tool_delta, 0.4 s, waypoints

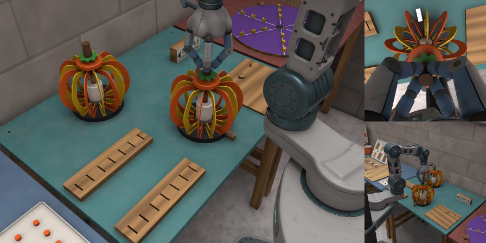R 71 520 785, 1 100 -1, 100 -1 -10, 17, tips 0 -17 158, 18 0 157, 0 19 158, -18 0 157. Base. Camera 748, 0 69 73, 100 -1 0

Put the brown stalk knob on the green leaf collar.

R500500500500500500518t500491500i508500500m500509500r492500500 B500500500
